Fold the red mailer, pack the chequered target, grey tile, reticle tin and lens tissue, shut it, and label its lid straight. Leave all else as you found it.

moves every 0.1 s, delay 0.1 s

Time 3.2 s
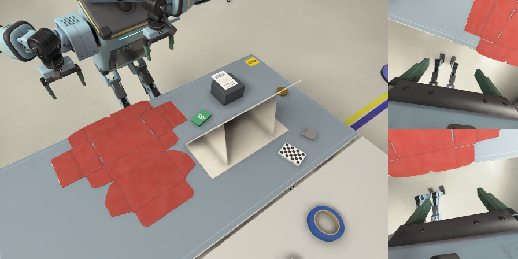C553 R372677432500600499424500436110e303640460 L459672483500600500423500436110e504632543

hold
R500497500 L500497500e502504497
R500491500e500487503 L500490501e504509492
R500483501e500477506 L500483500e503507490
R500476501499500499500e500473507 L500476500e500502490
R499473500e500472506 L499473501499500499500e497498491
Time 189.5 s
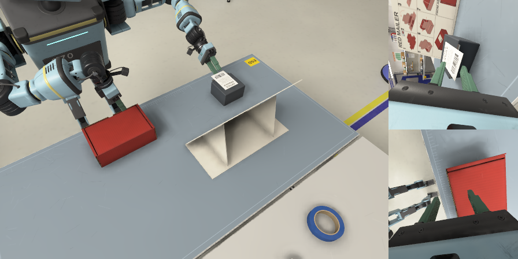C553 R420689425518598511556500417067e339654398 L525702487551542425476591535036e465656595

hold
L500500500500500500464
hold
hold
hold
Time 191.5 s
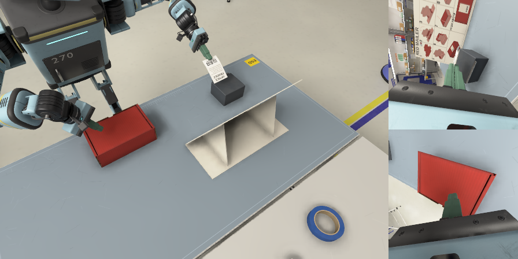C553 R407689390539588526457543421000e313662389 L511679480551543425476590536000e464652596

R490500472510525500500 L454496455
R494500484506515500500 L454496455
R498500495 L453497456
L452498457e523499436
R500500500e499497499 L452498458e517497431
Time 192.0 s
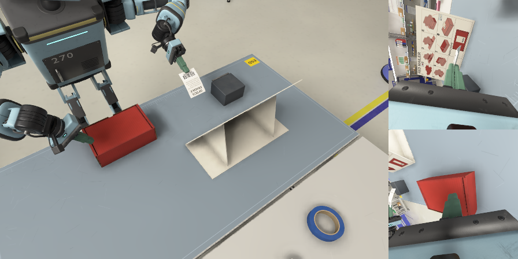C553 R403688378548585523432553449000e307664388 L486677456551543425476591535000e479654571

L450498459500501500500e511499428
L447501462e504500426
L446502465e497501425
L445502466e489502424
L444503467e481502425
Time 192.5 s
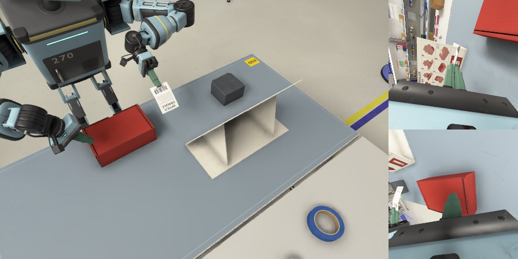C553 R403688378548585523432552449000e306663388 L458677434550543425477590536000e484653531

L444504468e474502429
L445503469e468503434
L446503470e465503441
L451503472e463503450
L457502476e467502461
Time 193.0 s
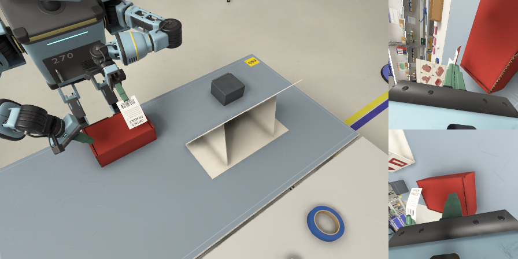C553 R403689378548585523432552449000e306663388 L428679416551543425477590536000e469655493

L465503480e471502470
L473502485
L485500492499501500500
L496500498
hold
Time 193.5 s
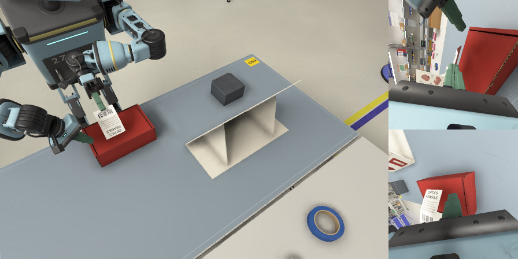C553 R403688378548585523432553449000e306663388 L411680406550542425477591535000e454656477

hold
hold
hold
hold
L503511496
L505520494500499500500
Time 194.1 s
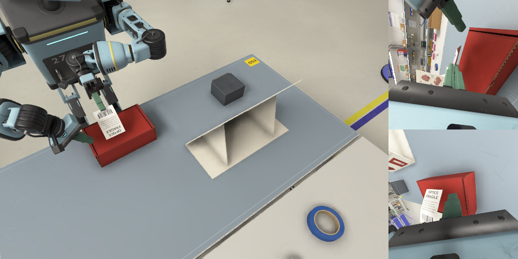C553 R403688378548585523432552449000e306663388 L411680407550542424477591535000e455656478

L504519495
L501514498
L500511501
R502501501 L499510502
R509503507 L498510503
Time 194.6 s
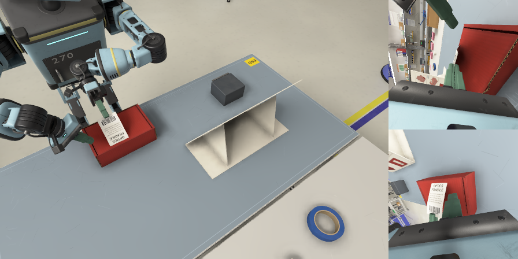C553 R403688378548585523432552449000e306663388 L412689405551542425477591535000e455661478

R517505514 L497512504
R523507518 L496514506
R526507520 L496514507e498505499
R525507519 L497514506
R522507517 L498512504
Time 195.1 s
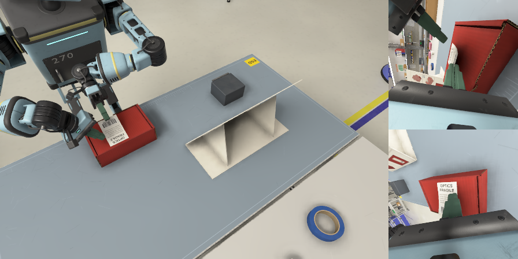C553 R413691386548585523432552449000e314665389 L410695407551542425477591535000e454665478

R519510514 L498508502
R515513511
R509516506e505506503
R503516502e500505501
R500511501
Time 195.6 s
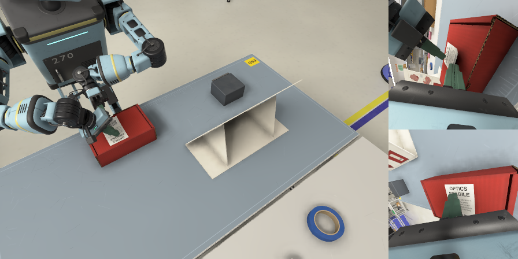C553 R422698392548585523432552449000e322667391 L410699408551542425477591535000e453666478

R499506500
R499506500
hold
hold
L500497499500500501512
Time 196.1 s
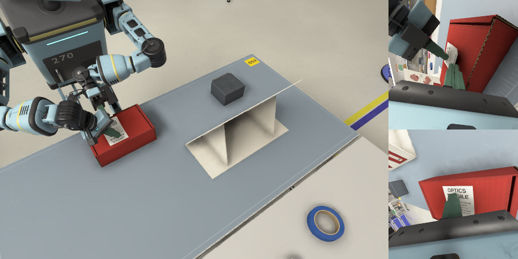C553 R422700392549584523432553449000e321668391 L410699408551542425477591535000e453666478

L501495498
L501496499
L500498500
L496498506
R499504500 L491497515500500500540
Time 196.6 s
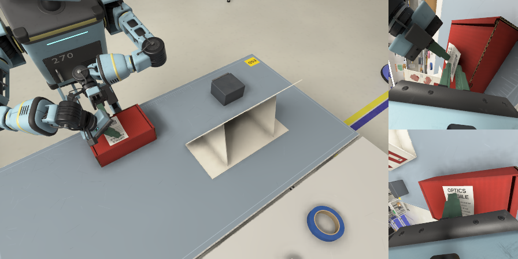C553 R422700392549584523432553449000e321668391 L410697408551542425476591535012e454666478

R499497500 L490493524500501500540
R498489502 L497489527500500500534
R490489515500500500500 L515485524e517489513
R482497526 L533484519
R487507520 L542483515
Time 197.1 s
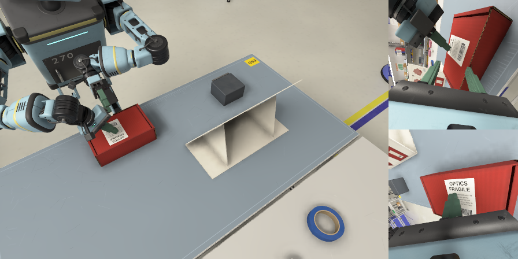C553 R419696397548585523432553449000e319667391 L412692421550542425476591535060e457664480

R496513507 L543484514
R500511500 L540485512
R500507499 L535487511e523486535
L528489509
R500503499 L521492506
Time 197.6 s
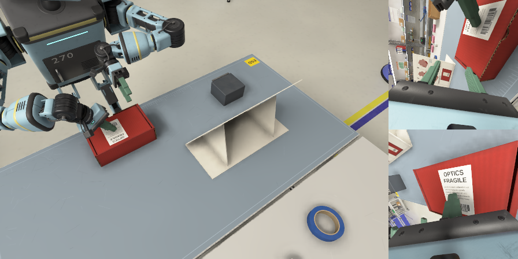C553 R417700401548584523432553449000e315670390 L433684428550542425476591535060e474657501

R500496499 L512495503
R498489502
R490489515
R482497526e482497496
R487506519e486502498
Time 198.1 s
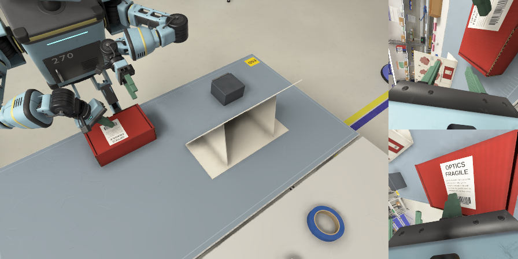C553 R414697405548585523432553449000e314669390 L437682429550542425476591535060e477655507

R495512507e494506500
R500511501
R500507500
L500500500
R501502499
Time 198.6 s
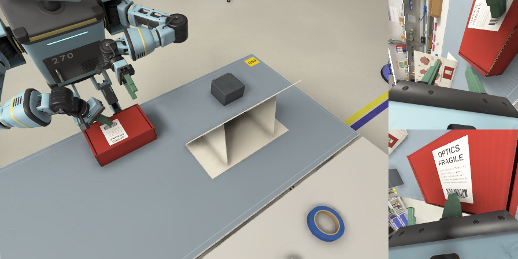C553 R411700408548584523432553449000e310670389 L437682429550542425476591535060e477655507

R501495499
R500488499
R500489500
hold
hold
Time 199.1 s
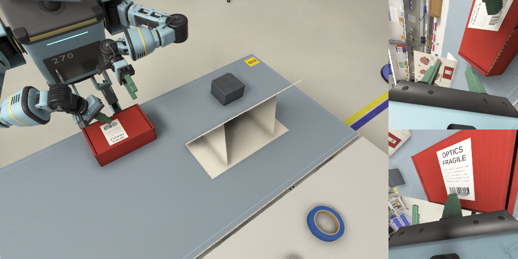C553 R411697408548585523432553449000e311668389 L437682429550542425476591535060e477655507

hold
R492487495500500500540
R482475489500500500540
R471474485500500500540
R464479482500500500540
R460480480500500500531
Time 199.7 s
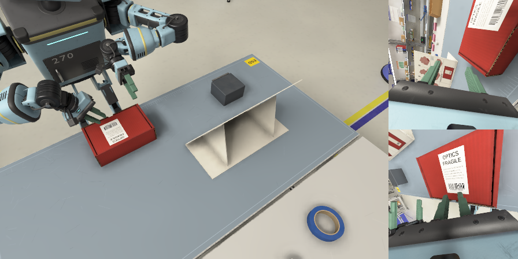C553 R404689404548585523432553449029e304665388 L437682429550542425476591535060e477655507

R460482480e463490500
R463484482e466491502
R467486484e471493503
R473489486e477495503
R479492489e484496502
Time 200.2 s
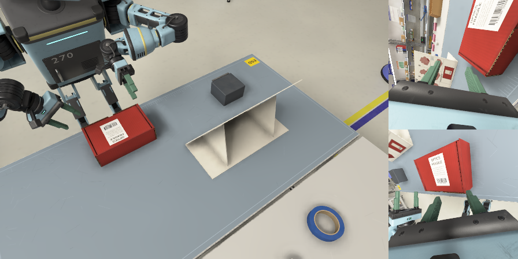C553 R383679394548584523432553449060e285661388 L437682429550542425476591535060e477655507

R489495494
R496499498
hold
hold
hold
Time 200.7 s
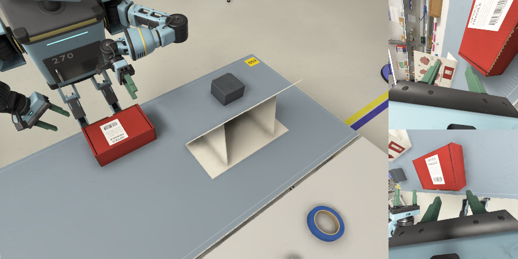C553 R377677391548584523432553449060e281660388 L437682429550542425476591535060e477655507

hold
hold
hold
hold
hold
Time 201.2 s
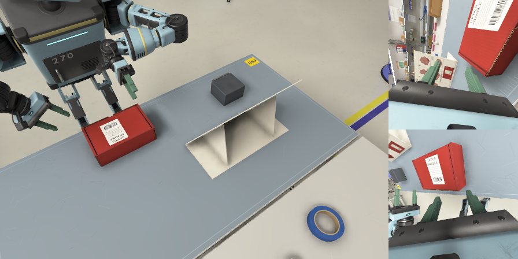C553 R377677391548585523432553449060e281660388 L437682429550542425476591535060e477655507

hold
hold
hold
hold
hold
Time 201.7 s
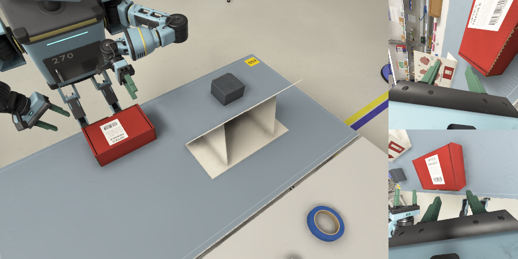C553 R377677391548585523432553449060e281660388 L437682429550542425476591535060e477655507

done
